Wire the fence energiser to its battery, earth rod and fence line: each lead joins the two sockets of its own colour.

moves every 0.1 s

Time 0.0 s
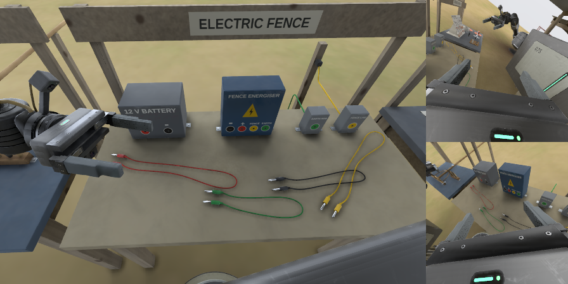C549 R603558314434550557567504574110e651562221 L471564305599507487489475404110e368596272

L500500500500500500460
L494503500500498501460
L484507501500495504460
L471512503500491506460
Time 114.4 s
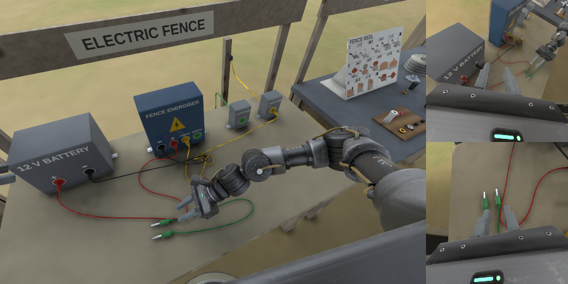C549 R473660311422557475470500595031e588601333 L387597312550557565579501439030e345550204

hold
R500500501
hold
R498500500
R487500500500501500500
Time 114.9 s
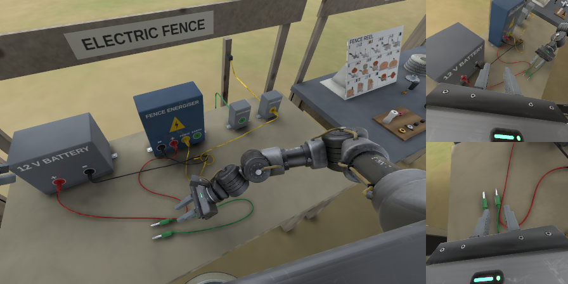C549 R473660311422557475470500595031e587602333 L387598312549557565579501439030e344550204

R473501501500503500500
R460503503
R454506505
R458510504
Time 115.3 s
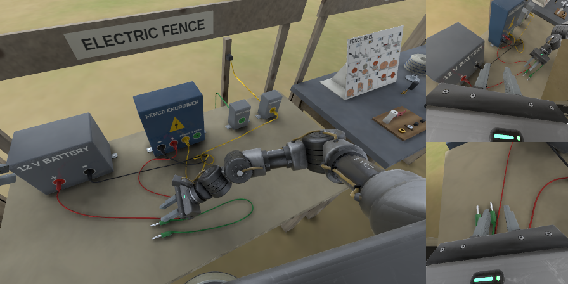C549 R458662312421557477472500596031e573605334 L387597312549557565579501439030e344550204

R467512503
R480513502
R490512501
R495510500
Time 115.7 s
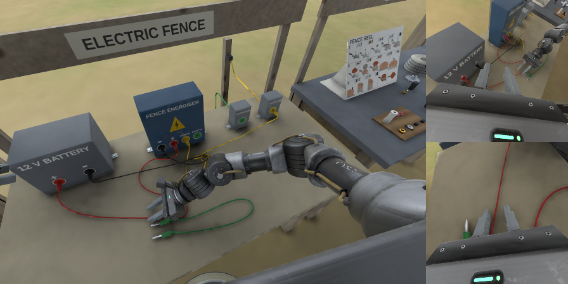C549 R448667313421557477472500596031e563608332 L387598312549557565579501439030e345550204

R498506500
R499503502
R499501504
R498501509 L500500499
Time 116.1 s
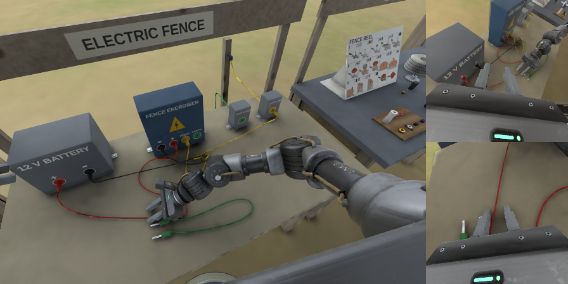C549 R447669314421557477472500596030e561609332 L387597312549557565579501439030e344550204

R498501515 L499500500
R501501519
R506501520
R511501517 L501500501
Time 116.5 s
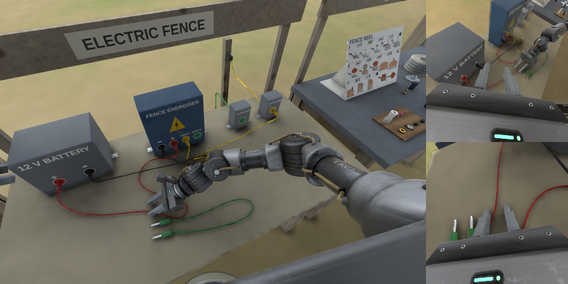C549 R447669319421557477472500596030e561607333 L387597312549557565579501439030e345550204

R514499512
R515493504
R516486494
R519483484 L500500500
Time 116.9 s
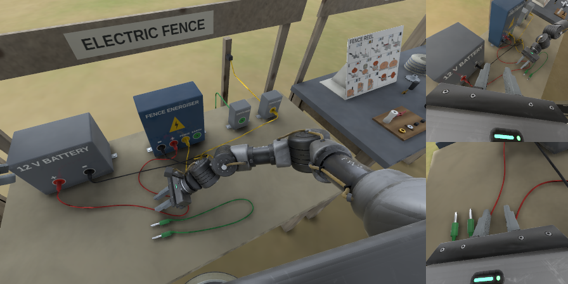C549 R453666321421557477473500596031e567605334 L387597312549557565579501439030e344550204

R523485477e527494501
R526489474
R525494477 L500500499
R519499483
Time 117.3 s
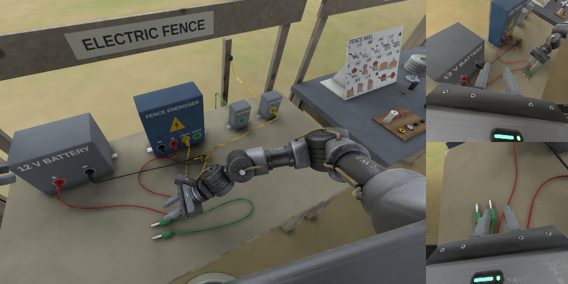C549 R463661312421557478473500596031e578604334 L387598312550557565579501439030e344550204

R511501490
R505501496
L500500501
hold
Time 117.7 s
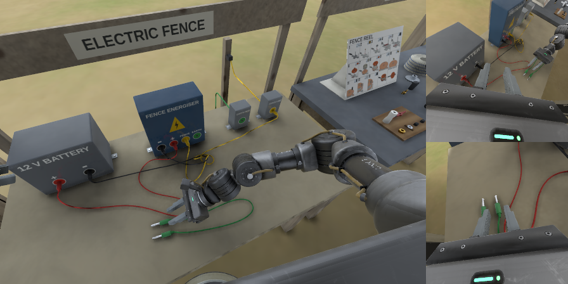C549 R466661309421557477473500596031e582604333 L387598312549557565579501439030e345550204

hold
R494505498
R488509496
R486513495
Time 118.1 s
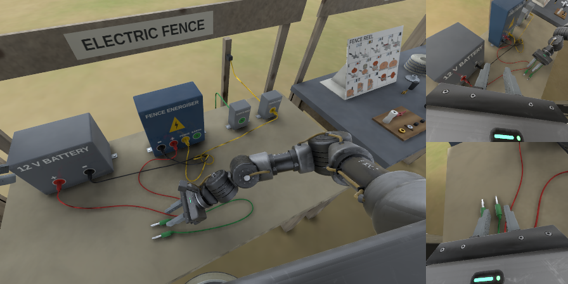C549 R464663308421557477472500596031e579606332 L387598312549557565579501439030e344550204

R489515497
R494513498
R498509499
R499504500
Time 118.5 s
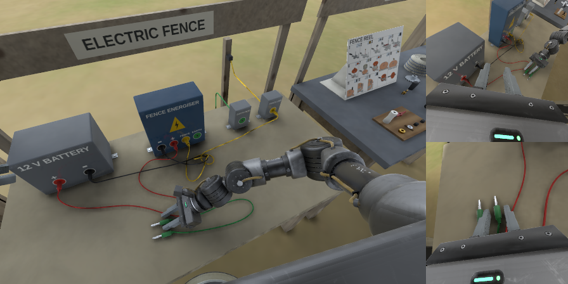C549 R461669308421557477472500596031e575609330 L387598312549557565579501439030e345550204

hold
hold
hold
R499501500500500500470 L499500499
